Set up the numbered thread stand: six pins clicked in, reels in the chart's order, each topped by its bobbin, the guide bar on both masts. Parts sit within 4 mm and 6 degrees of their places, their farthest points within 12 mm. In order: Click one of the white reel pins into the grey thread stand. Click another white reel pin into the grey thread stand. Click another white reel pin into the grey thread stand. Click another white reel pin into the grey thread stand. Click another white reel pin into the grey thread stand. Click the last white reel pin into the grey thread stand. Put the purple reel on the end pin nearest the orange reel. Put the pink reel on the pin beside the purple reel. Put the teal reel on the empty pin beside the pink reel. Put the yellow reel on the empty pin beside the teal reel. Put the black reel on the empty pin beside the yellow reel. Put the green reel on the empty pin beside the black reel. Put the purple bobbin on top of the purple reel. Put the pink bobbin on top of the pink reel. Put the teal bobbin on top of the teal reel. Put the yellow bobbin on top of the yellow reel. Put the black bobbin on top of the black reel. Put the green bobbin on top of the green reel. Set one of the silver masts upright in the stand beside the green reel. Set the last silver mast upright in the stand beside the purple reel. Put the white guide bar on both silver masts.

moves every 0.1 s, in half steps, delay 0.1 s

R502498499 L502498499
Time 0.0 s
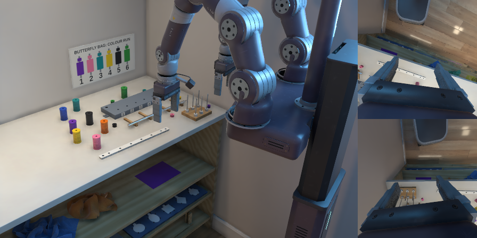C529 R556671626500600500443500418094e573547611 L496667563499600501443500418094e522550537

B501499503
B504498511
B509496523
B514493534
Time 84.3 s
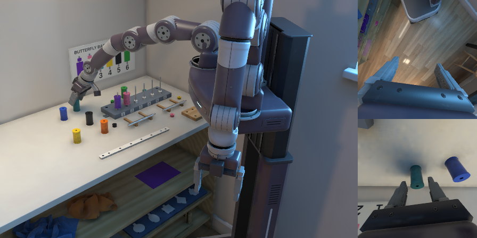C529 R387714674455587521457500410054e464622638 L532667454500600500595500468094e540543474

hold
hold
R502498501500500500472
hold
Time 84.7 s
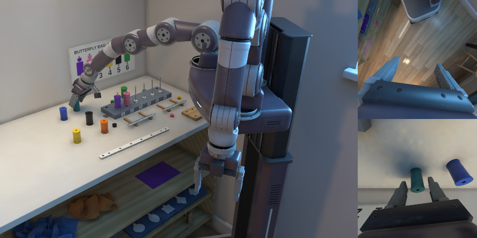C529 R387715674455587521457500410054e464624638 L532667454500600500595500468094e540543474

hold
R501498498
R501496498
R506484499500500500491
R513468502
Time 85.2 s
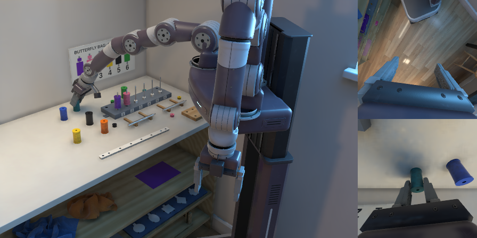C529 R387715675455587521457500410033e464625638 L532667454500600500595500468094e540543474

R537452507500504500500
R563442512500508500500
R584442517500510500500
R596450518498510499500
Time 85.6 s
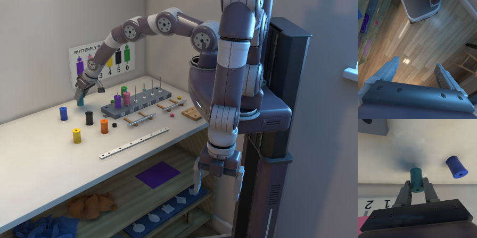C529 R394707676455586523455500411033e465608640 L532667454500600500595500468094e540543474

R597454519498512499500e530412520 Le502500501
R597456519498514499500e529416521 Le500500503
R601456522500514497500
R601456522500514497500
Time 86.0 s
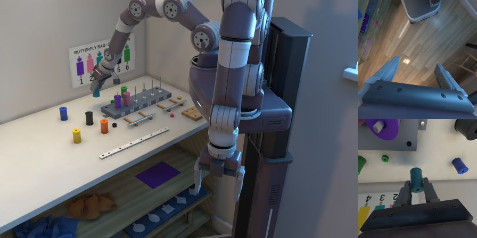C529 R414696679457586526447500415033e471589644 L532667454500600500595500468094e540543475

R601456522500516500500
R601456522500516500500
R601456522500516497500
R599458521500518497500
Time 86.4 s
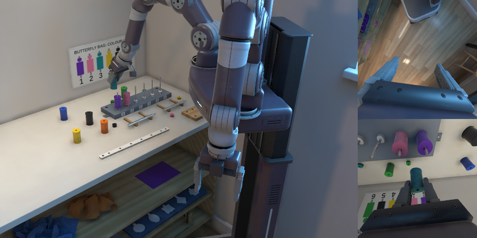C529 R434687683460586531439500421033e481575647 L532667454500600500595500468094e540543475

R599468521500520500500
R593482519500520500500
R562504513500514497500
R527520507
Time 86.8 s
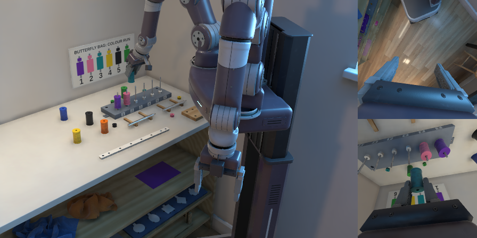C529 R455680687464586535429499430033e492566649 L533667454500600500595500468094e540543475

R506520502500502500500
hold
hold
hold
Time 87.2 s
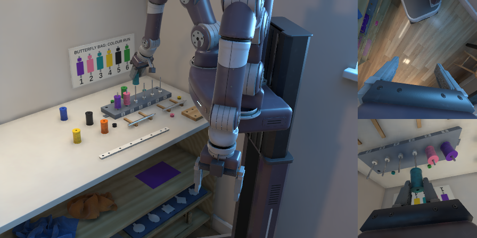C529 R458684688466587536427500432033e492568651 L532667454500600500595500468094e540543475

R503498500
hold
R500504500
R498512499
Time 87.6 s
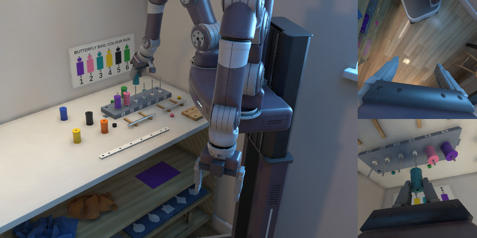C529 R458684688466587536427500432033e492568651 L533667454500600500595500468094e540543475

R497520498
R498526499
R500538500
R500558500
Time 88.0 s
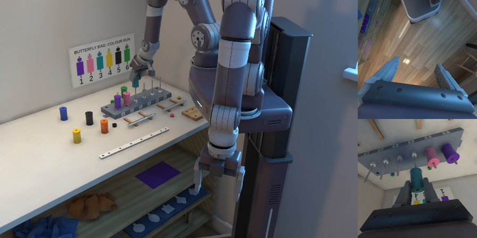C529 R457688688466587536427500432033e491571652 L532667454500600500595500468094e540543475

R501568498
R501566498
R501552498
R502534497
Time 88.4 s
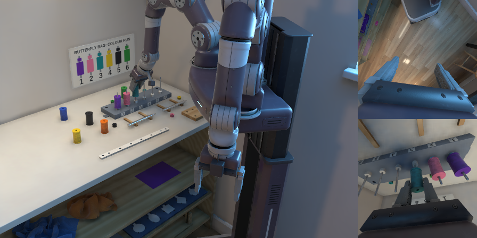C529 R457701688466587536427500432033e488584655 L532667454500600500595500468094e540543475

R504518498
hold
hold
hold
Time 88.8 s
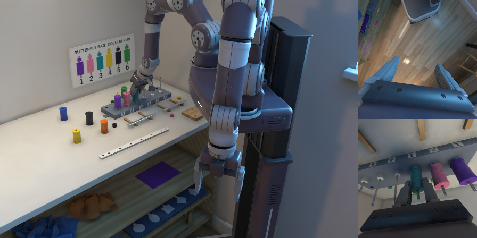C529 R457706688465586537427500432033e487588656 L533667454500600500595500468094e540543475

R500500500500500500500
hold
hold
hold
hold
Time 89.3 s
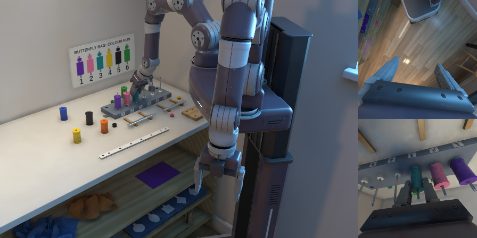C529 R457706688465586537427500432033e487588656 L533667454500600500595500468094e540543475

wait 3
R500498500500500500510
R500498500500500500508
hold
R503490500
R504478498498500499500
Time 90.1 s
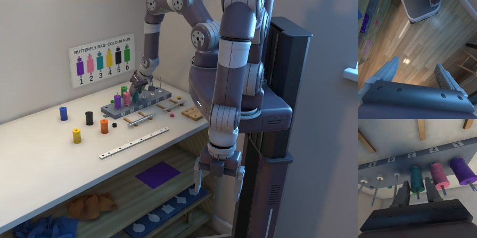C529 R457706688465586537427500432041e487588656 L532667454500600500595500468094e540543475

R502452497
R498422496500500500513
R485420477500494497500
R466442445495484494500
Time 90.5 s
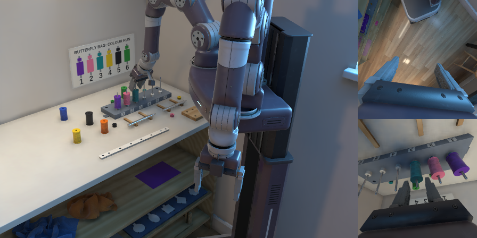C529 R457696687466587536427500432049e488579654 L532667454500600500595500468094e540543475

R449472420492476491500
R442492410489472487500
R440502406488470486500
R441508405488470486500
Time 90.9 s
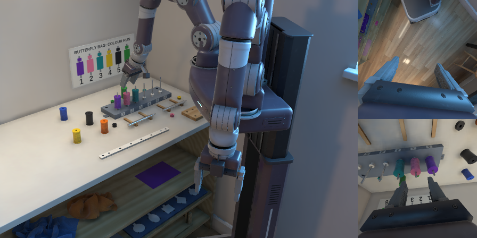C529 R448689673467590527438501422054e484571644 L533667454500600500595500468094e540543475

R443510406491470486500
R444510404491470486500
R441508402491470486500
R441508402493472485500
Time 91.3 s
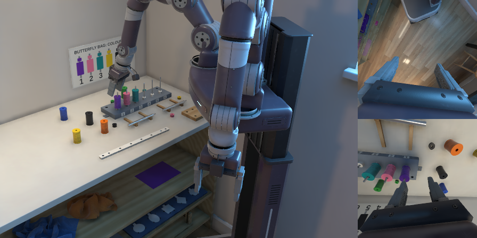C529 R436691654472595514456501410054e475572634 L532667454500600500595500468094e540543475

R442508400495472484500
R443508401493472485500
R445508403493474485500
R444508407496474485500
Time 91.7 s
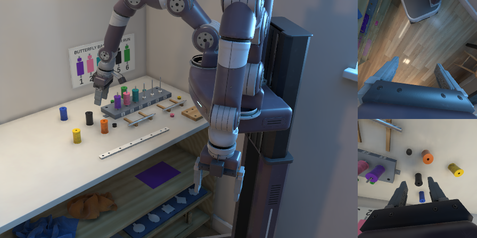C529 R424693634482598505475501403054e467576623 L532667454500600500595500468094e540543475

R448510409496476482500
R452512413495478476500
R455522420497480480500
R456536425499482492500
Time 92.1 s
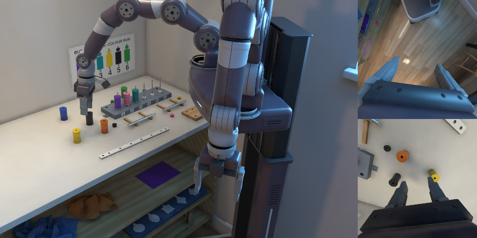C529 R412695615496600501492501400054e460585611 L532667454500600500595500468094e540543475

R467542444498486499500
R483538470
R493524490
R498510499
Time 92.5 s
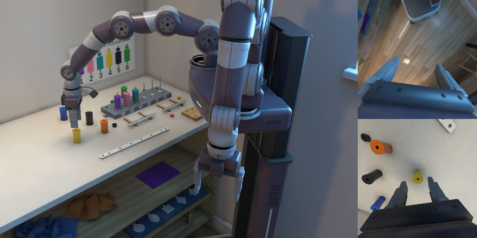C529 R405703603501600501502501400054e456599604 L532667454500600500595500468094e540543475

hold
hold
R502500501
R503510502
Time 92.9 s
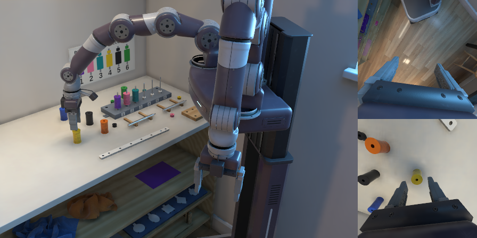C529 R404705603500600500502500400054e456601604 L532667454500600500595500468094e540543475

R503522502
R503536502
R502544504
R502538504
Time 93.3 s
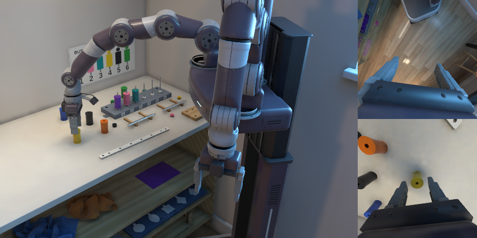C529 R405711603500600500502500400054e455605604 L532667454500600500595500468094e540543475

R502524501
hold
hold
R502498501
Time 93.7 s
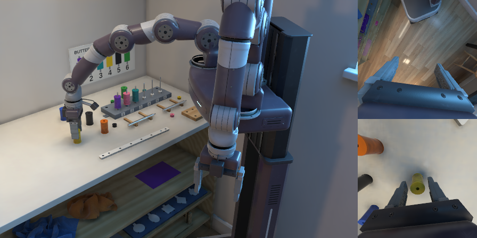C529 R405715604500600500502500400054e455611604 L532667454500600500595500468094e540543475

R502500501500498500473
hold
hold
hold
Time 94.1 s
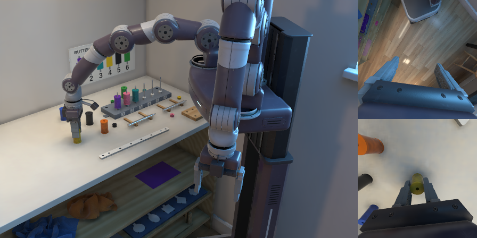C529 R405716604500600500502500400033e455611604 L532667454500600500595500468094e540543475

R502494501
R503480502500502500491
R507464510
R524448532500508500500
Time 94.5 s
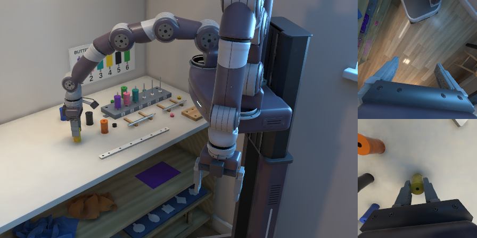C529 R405713604500600500502500400033e455609605 L532667454500600500595500468094e540543475

R540438557500510500500
R551442572500498500500
R555454580501484498500
R559462585500482497500
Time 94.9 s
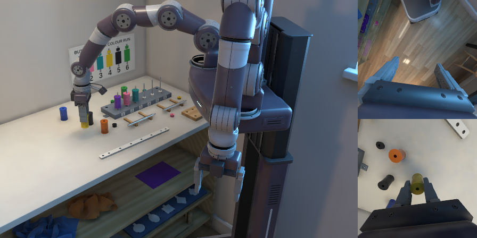C529 R413702616499600500501500400033e458593611 L533667454500600500595500468094e540543475

R561466589500488497500e522446558 Le502500501
R563468593501492498500
R563468593
R566468593
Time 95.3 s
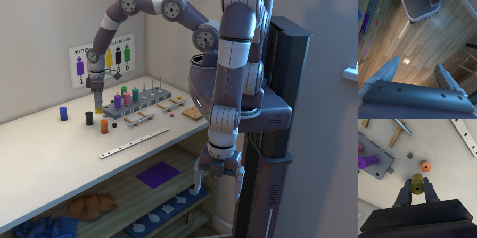C529 R426695635500600500509500400033e463581623 L532667454500600500595500468094e540543475

R563466593501498498500
R563466593
R564468592
R564468592
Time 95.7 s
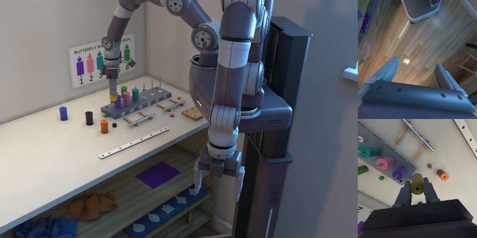C529 R439688654500600500510500401033e471573636 L532667454500600500595500468094e540543475

R566468593
R566468593
R564468592501498498500
R562470591501488498500
